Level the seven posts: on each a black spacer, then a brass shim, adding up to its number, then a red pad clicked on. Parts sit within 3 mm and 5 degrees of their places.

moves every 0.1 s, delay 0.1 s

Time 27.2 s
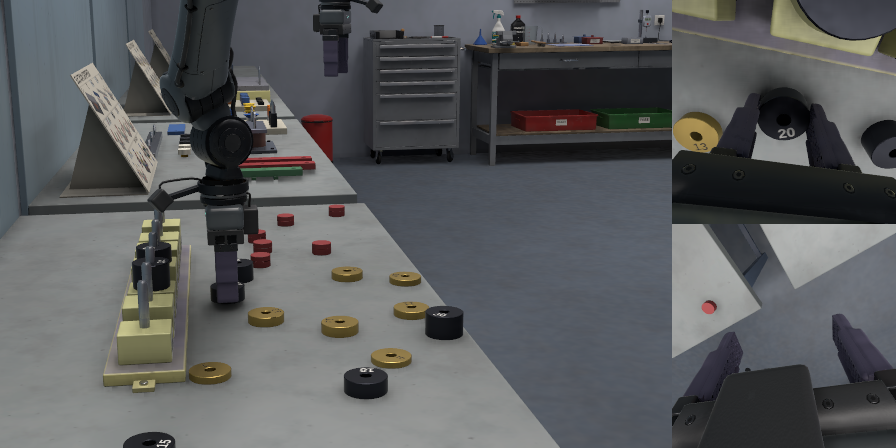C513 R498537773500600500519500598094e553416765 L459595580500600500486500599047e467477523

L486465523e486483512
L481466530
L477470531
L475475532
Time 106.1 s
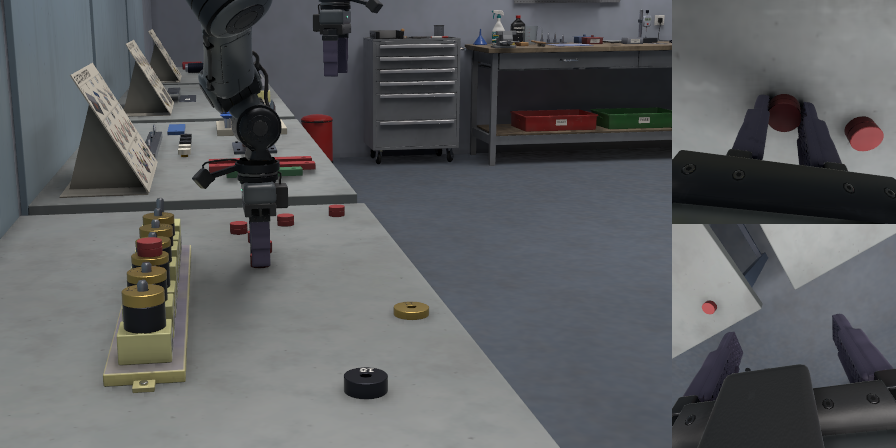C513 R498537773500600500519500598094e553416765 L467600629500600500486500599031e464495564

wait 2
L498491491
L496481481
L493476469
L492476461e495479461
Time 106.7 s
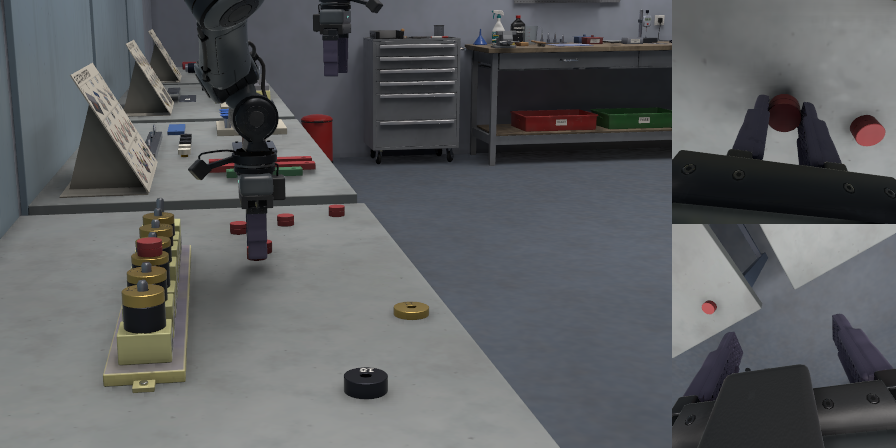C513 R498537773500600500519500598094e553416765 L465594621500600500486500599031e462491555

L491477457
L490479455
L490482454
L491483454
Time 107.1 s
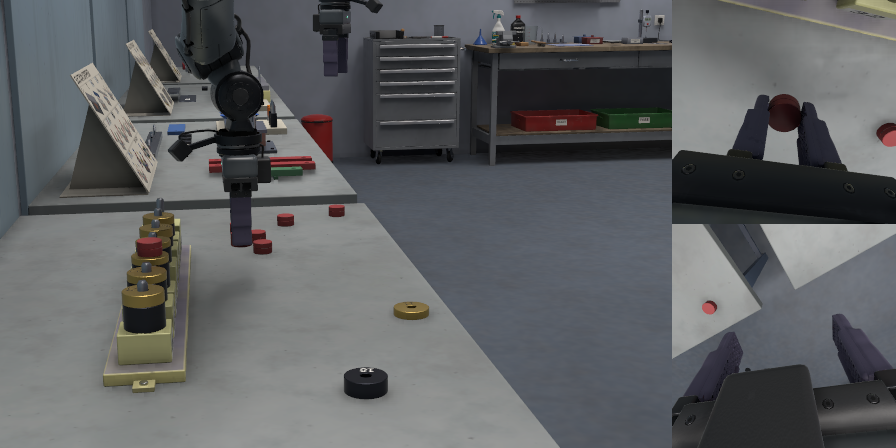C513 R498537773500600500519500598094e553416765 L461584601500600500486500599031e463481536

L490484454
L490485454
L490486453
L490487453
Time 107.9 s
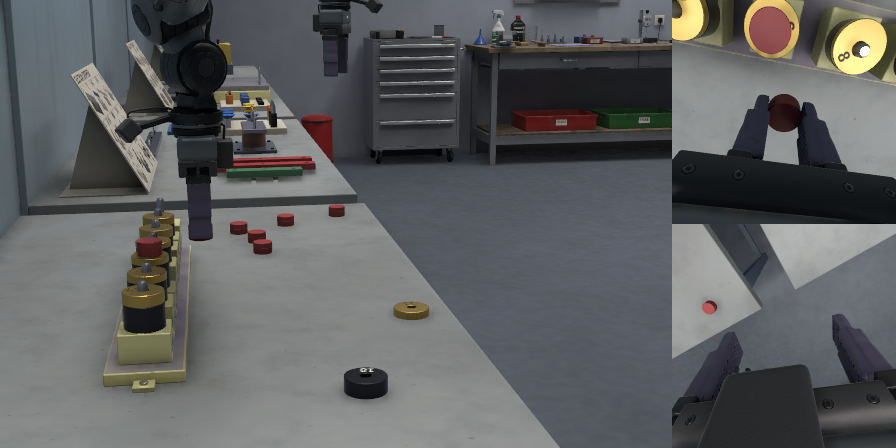C513 R498537773500600500519500598094e553416765 L452572560500600500486500599031e479464503

L489492452
L489493452
L490495451
L490497451
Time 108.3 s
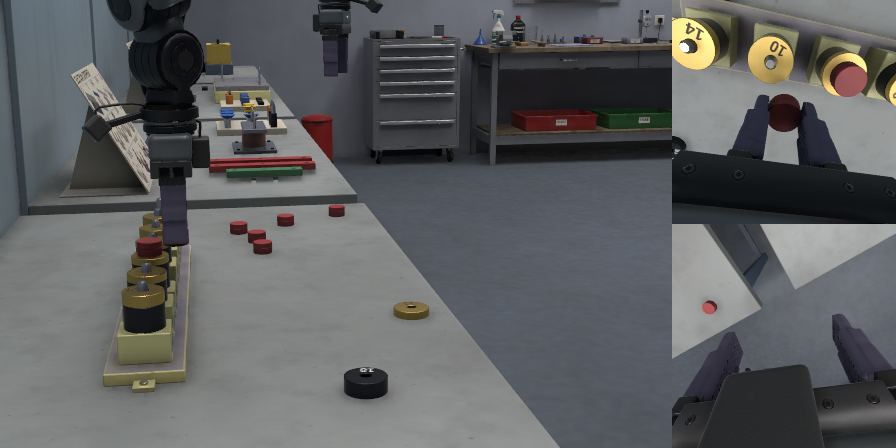C513 R498537773500600500519500598094e553416765 L447569538500600500486500599031e490459494

L490500454
L491502458
L493505468
L495507479
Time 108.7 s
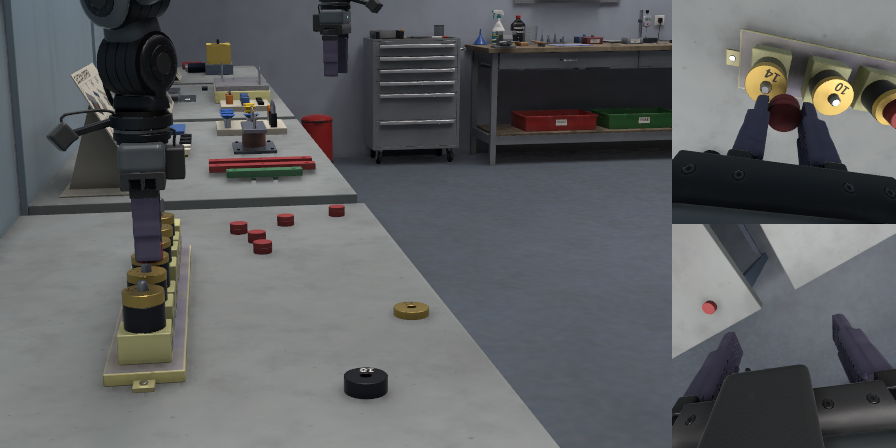C513 R498537773500600500519500598094e553416765 L443570520500600500486500599031e495458491

L498505490
hold
hold
hold
L500504500
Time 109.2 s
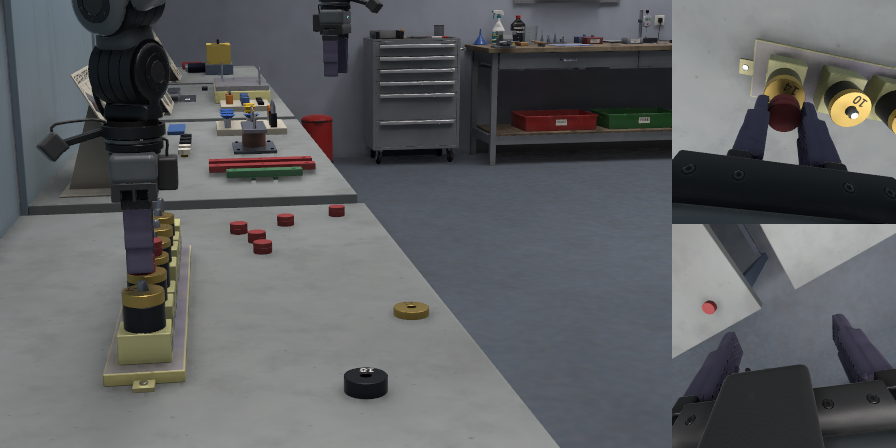C513 R498537773500600500519500598094e553416765 L442571518500600500486500599031e495458491

L500509500
L500510501
L500510500
L500511499e495501503
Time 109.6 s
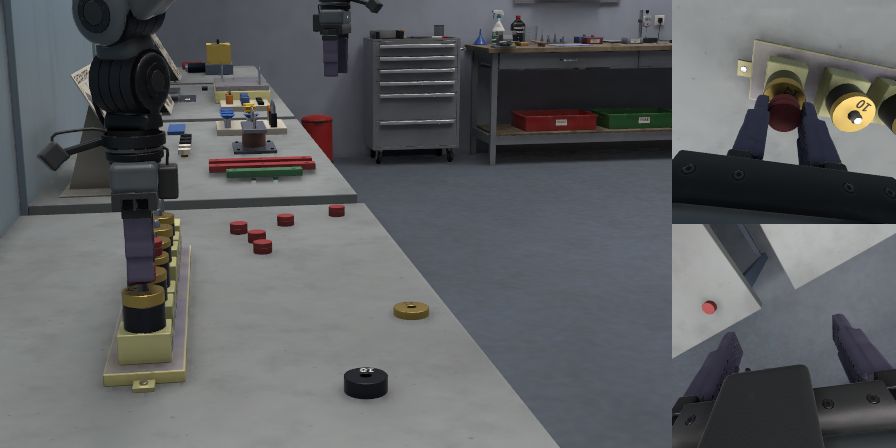C513 R498537773500600500519500598094e553416765 L442575518500600500486500599031e494459492

L500511500
L500508500
hold
L500502500
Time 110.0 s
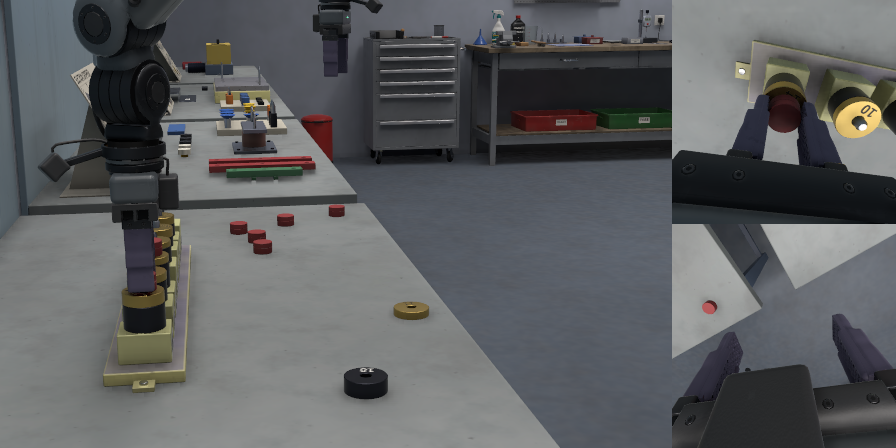C513 R498537773500600500519500598094e553416765 L442577518500600500486500599031e493459493

L501497500
L500496500
hold
hold
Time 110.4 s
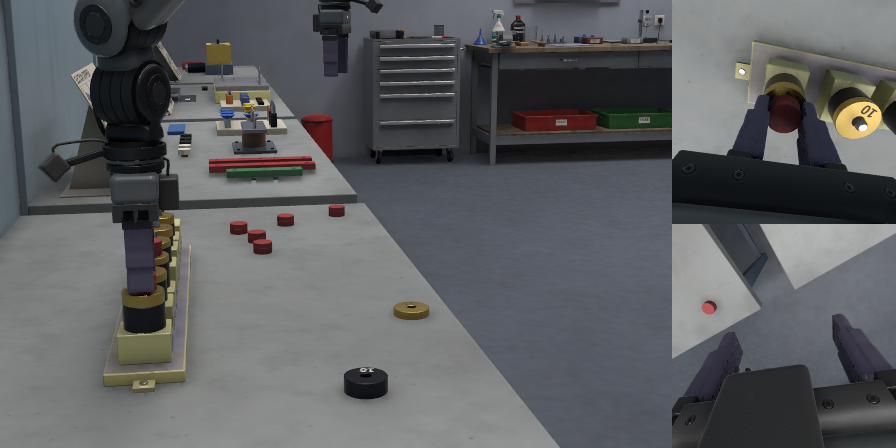C513 R498537773500600500519500598094e553416765 L442577518500600500486500599031e493459492

L500496500500500500531
hold
hold
hold
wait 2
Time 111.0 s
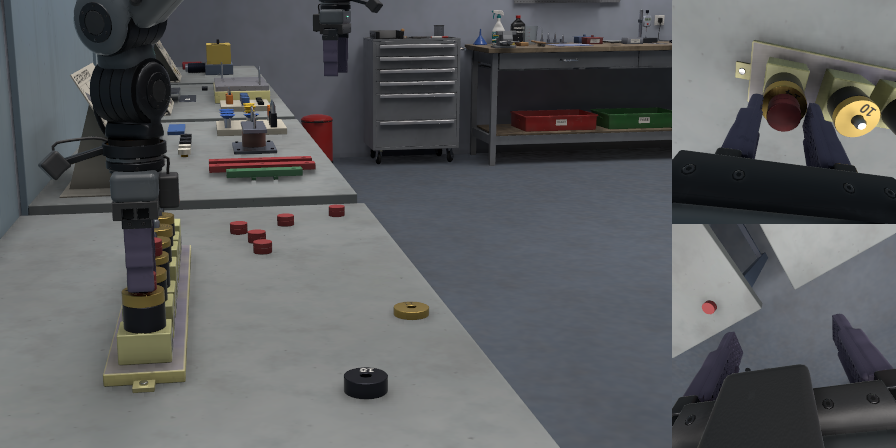C513 R498537773500600500519500598094e553416765 L442576518500600500486500599057e493459492

hold
hold
L501498500
L505488499
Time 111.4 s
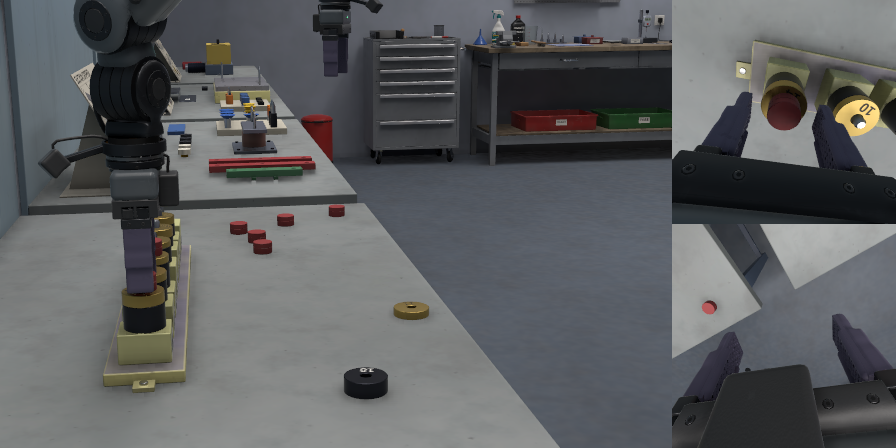C513 R498537773500600500519500598094e553416765 L443575518500600500486500599062e494459492

L511479497
L525484492
L539494489
L547505487
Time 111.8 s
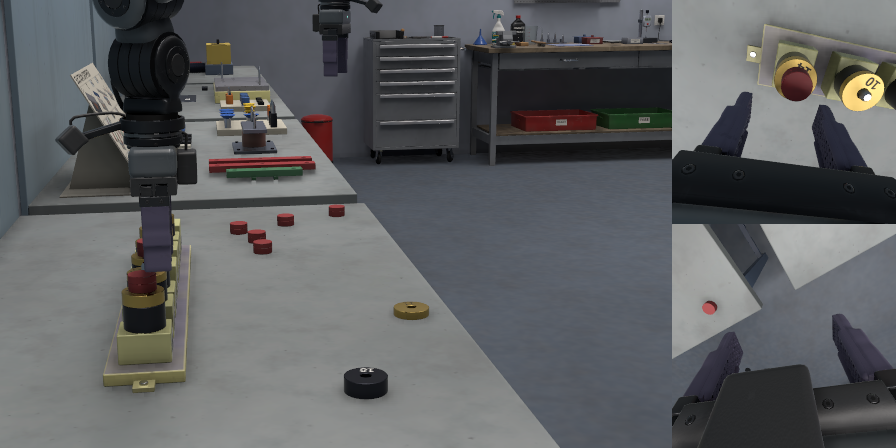C513 R498537773500600500519500598094e553416765 L453569514500600500486500599062e504454487

L547512487
L545516488
L544518488
L544519488
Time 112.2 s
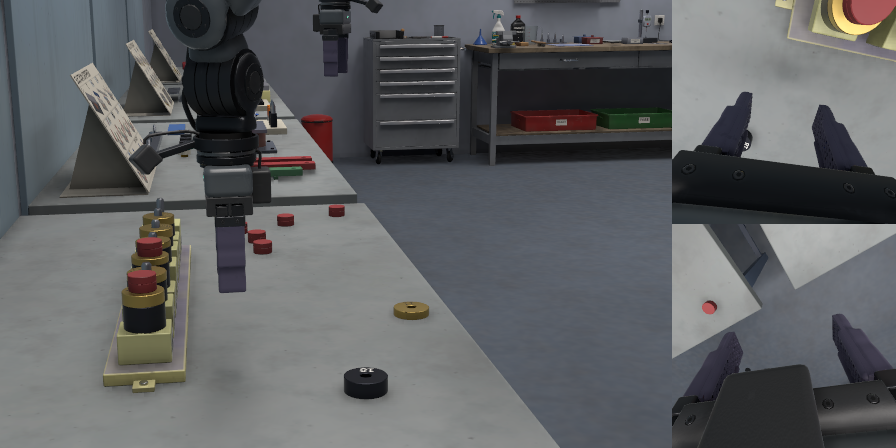C513 R498537773500600500519500598094e553416765 L473576509500600500486500599062e516451483

L544520488
L544520488
L543521488
L541521489
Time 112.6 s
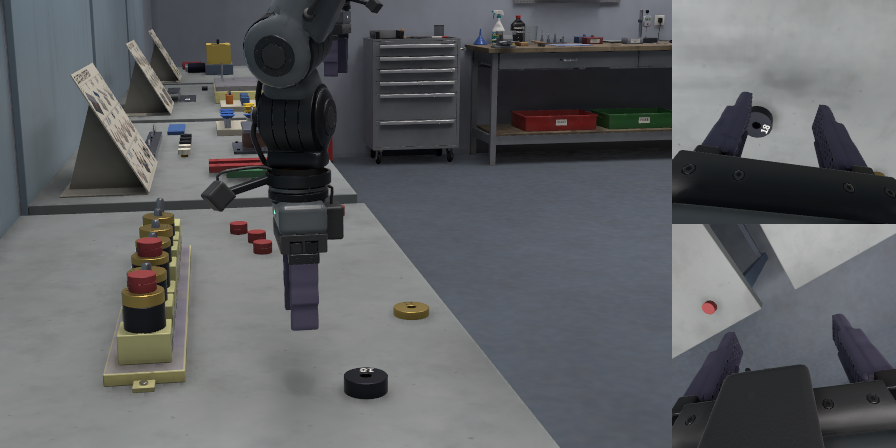C513 R498537773500600500519500598094e553416765 L493585503500600500486500599062e521449482

L536520490
L526518493
L516515496
L508508498
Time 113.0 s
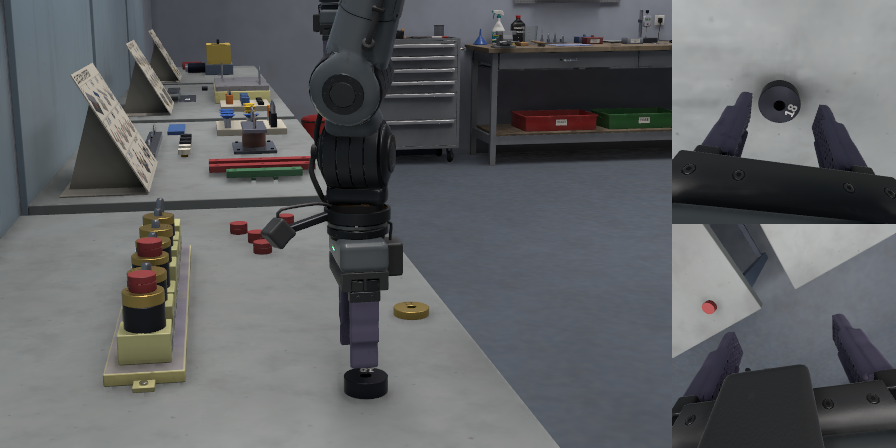C513 R498537773500600500519500598094e553416765 L504593500500600500486500599062e519451482

hold
hold
L499500500
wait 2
L500512500
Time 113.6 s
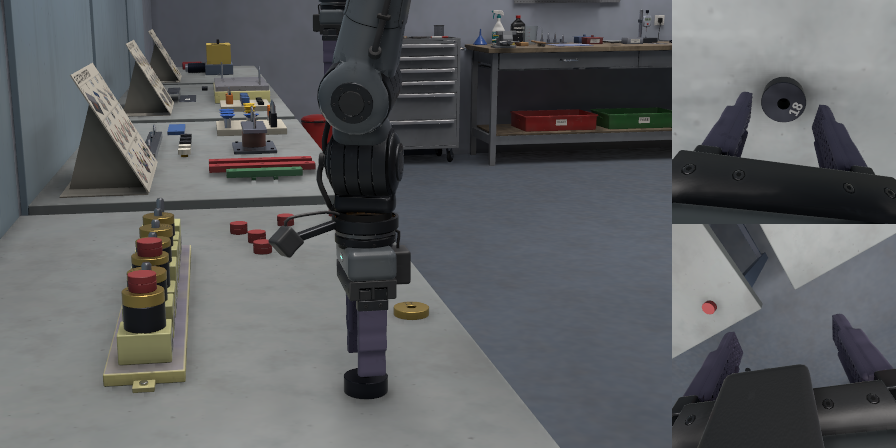C513 R498537773500600500519500598094e553416765 L505594500500600500486500599062e519451482

L500523500500500500460
L500519501500500500460
L500508500500500500460
hold
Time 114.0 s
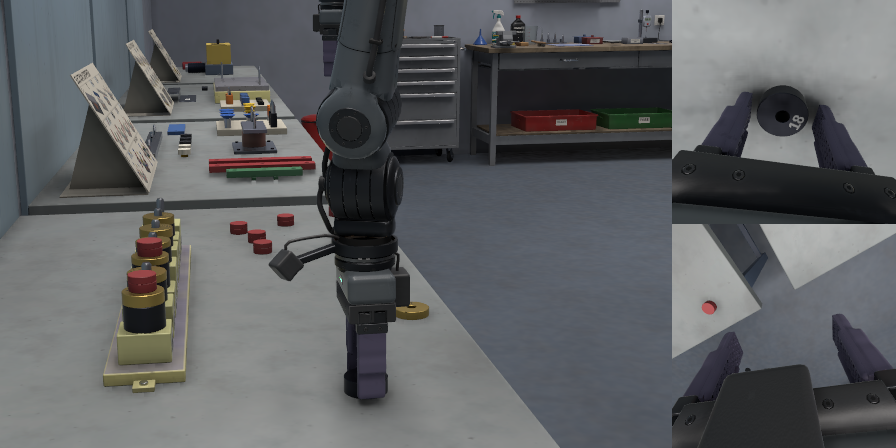C513 R498537773500600500519500598094e553416765 L505601500500600500486500599060e513457484

L500500499500500500460
L500500500500500500490
L500500500500500500490
L500500500500500500490
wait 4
L495492510
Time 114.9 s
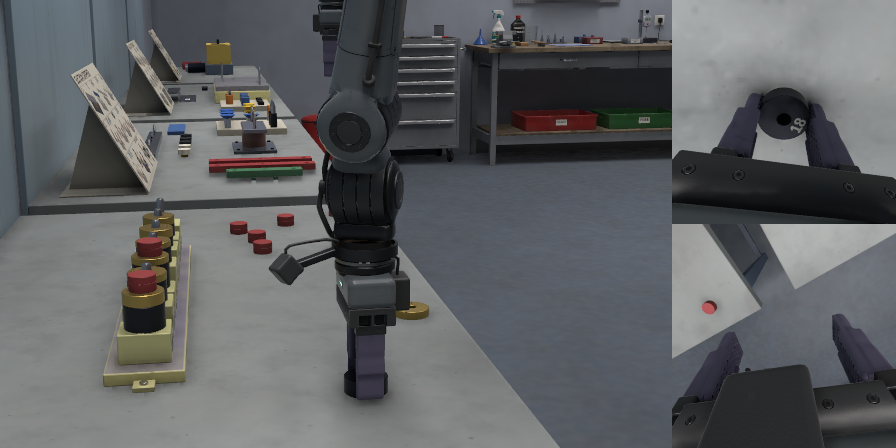C513 R498537773500600500519500598094e553416765 L505601500500600500486500599046e513457484

L488484520
L480481531
L477481539
L474482543
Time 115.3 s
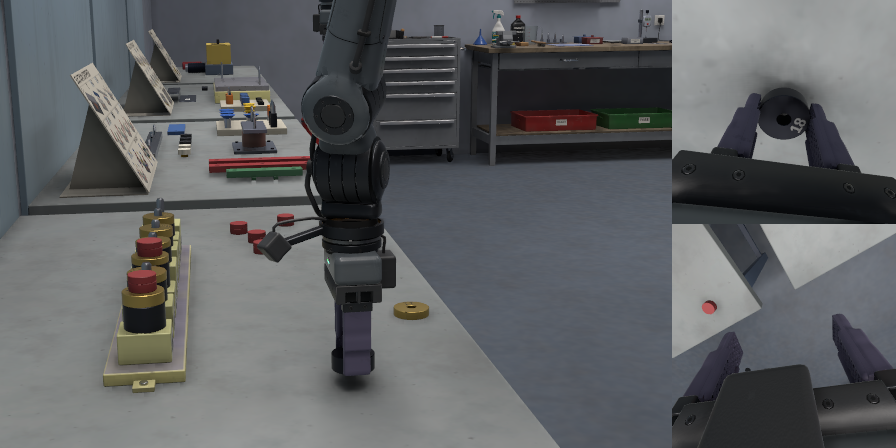C513 R498537773500600500519500598094e553416765 L499594510500600500486500599046e514455484

L474484544
L474486545
L474487544
L474487544
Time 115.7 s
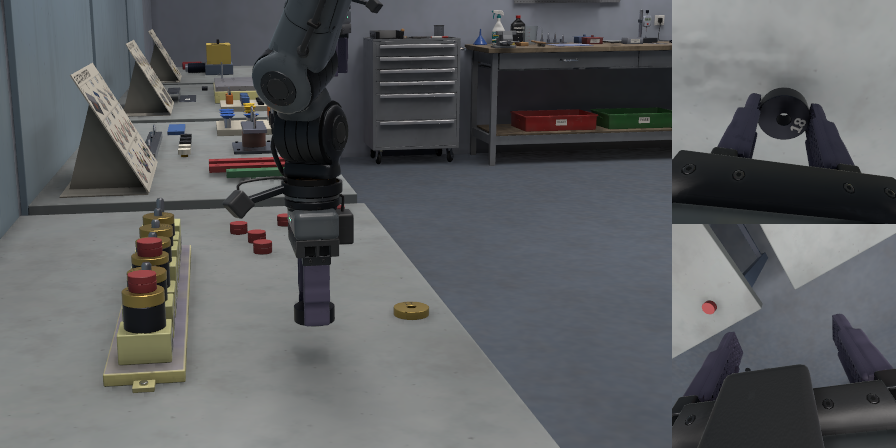C513 R498537773500600500519500598094e553416765 L488588530500600500486500599046e506459487

L473488544
L473488545
L474489545
L474489545e463514526
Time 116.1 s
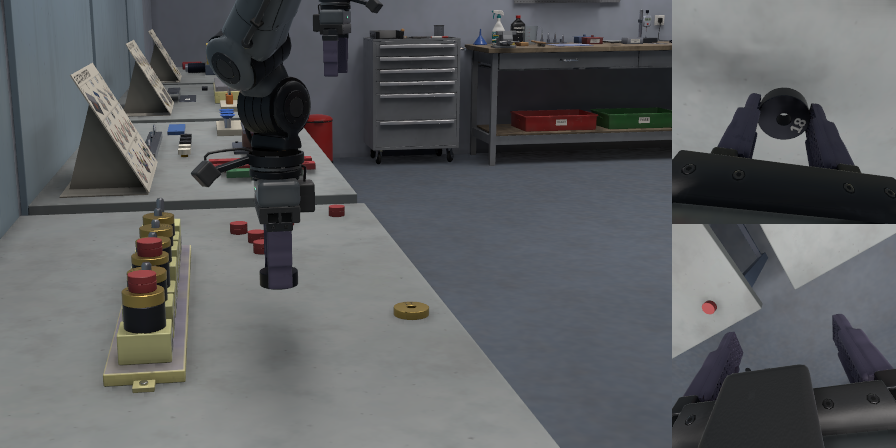C513 R498537773500600500519500598094e553416765 L476582550500600500486500599046e492467495

L474490544e462512530
L473490544e464511532
L474490545e466510535
L474491545e467508537
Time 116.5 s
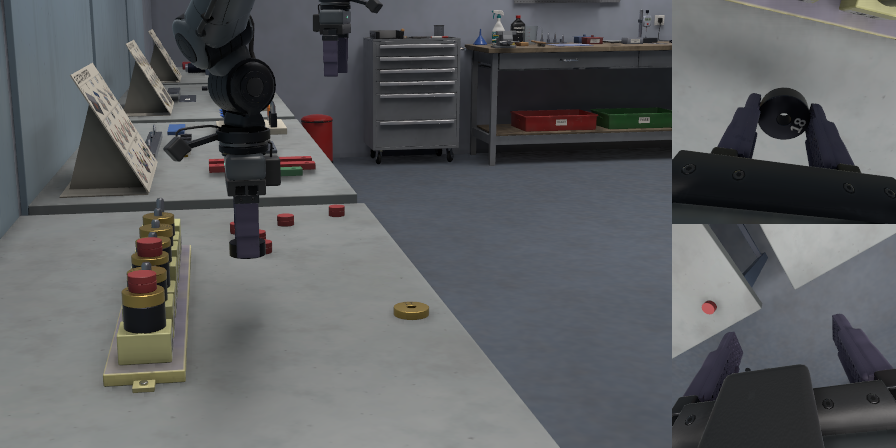C513 R498537773500600500519500598094e552416765 L465578569500600500486500599046e476472509

L473491545
L473491544
L474492545
L474493546
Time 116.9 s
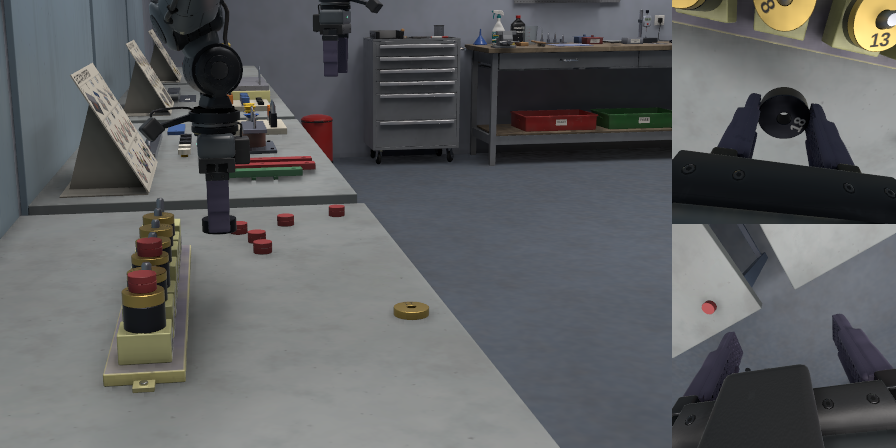C513 R498537773500600500519500598094e553416765 L453574589500600500486500599046e464474526

L473493546
L473492545
L473493545
L474494545
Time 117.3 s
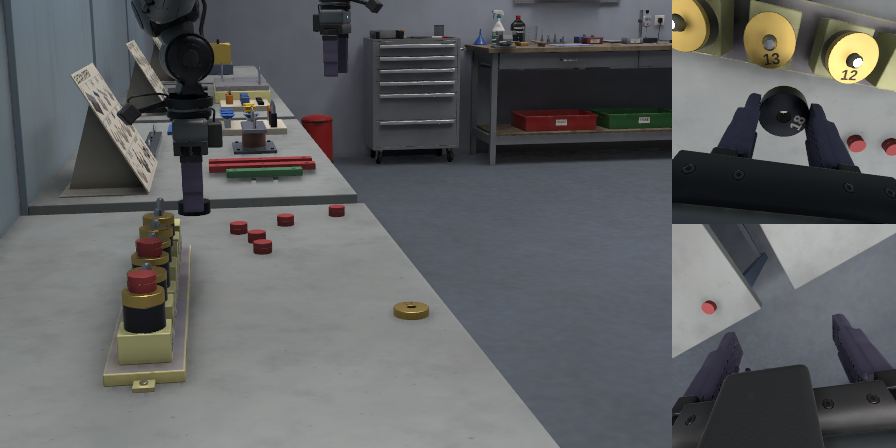C513 R498537773500600500519500598094e553416765 L442572610500600500486500599046e456475546

L474496544
L474497543
L477499540
L483501531
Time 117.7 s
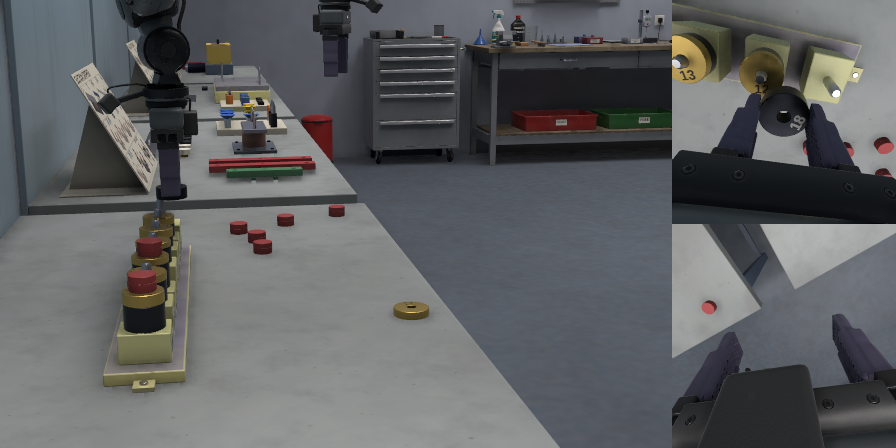C513 R498537773500600501519500598094e553416765 L431570629501600500486500599046e454475568

L488504520
L493503509
hold
hold
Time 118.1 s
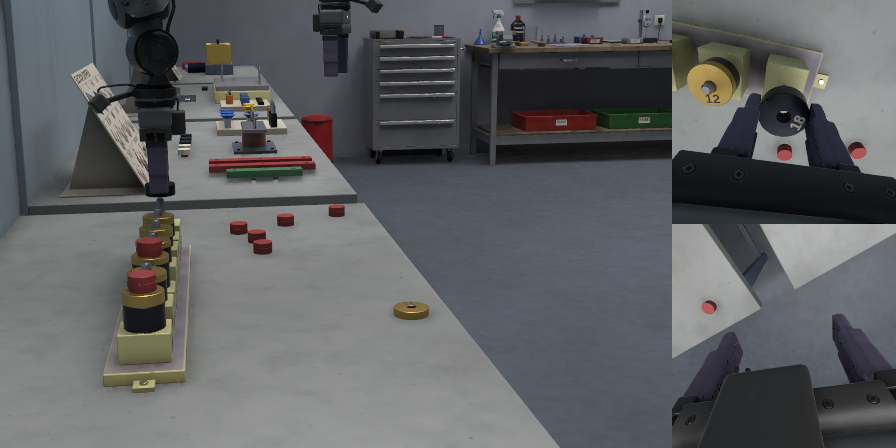C513 R498537773500600500519500598094e553416765 L426572637500600500486500599046e455475575

hold
L500501500
L499504500
L500506500
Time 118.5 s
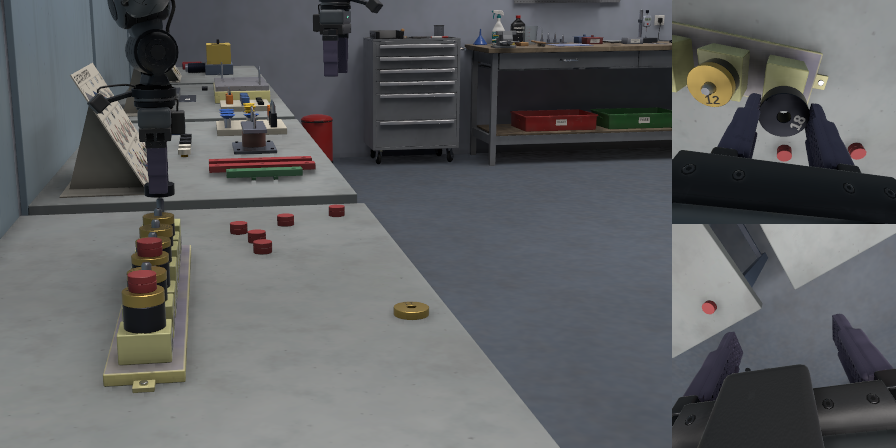C513 R498537773500600500519500598094e553416765 L426572637500600500486500599046e455476576

L500509500
L500518500
L500525500
L500520500
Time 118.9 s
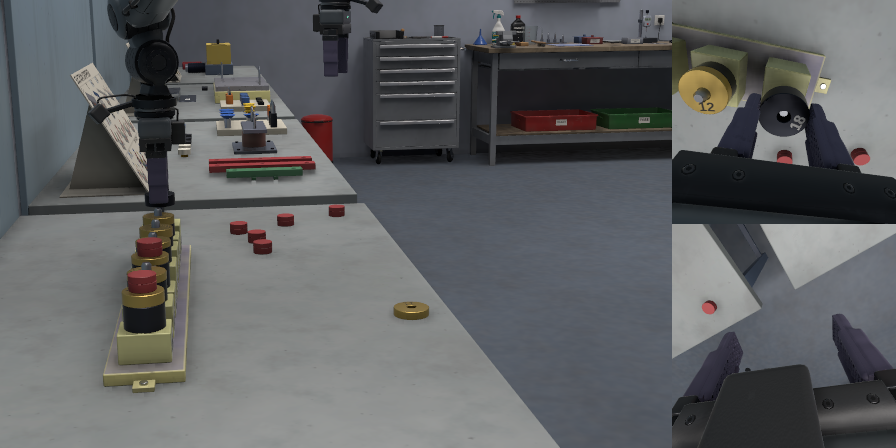C513 R498537773500600500519500598094e553416765 L426579637500600500486500599046e457479578

L500510500
L499502500
hold
hold
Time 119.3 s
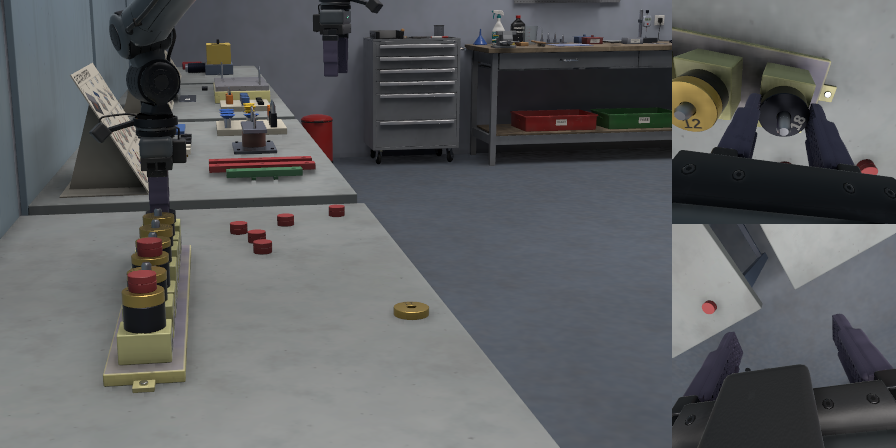C513 R498537773500600500519500598094e553416765 L426583637500600500486500599046e457481579

L500500500500500500516
hold
hold
hold
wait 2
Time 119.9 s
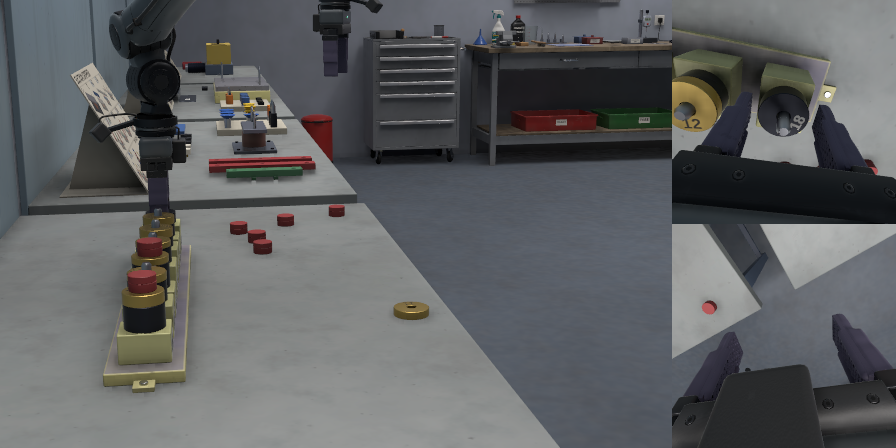C513 R498537773500600500519500598094e553416765 L426583637500600500486500599062e457481579

L502495500
L507485502
L518484507
L532493512e499499496
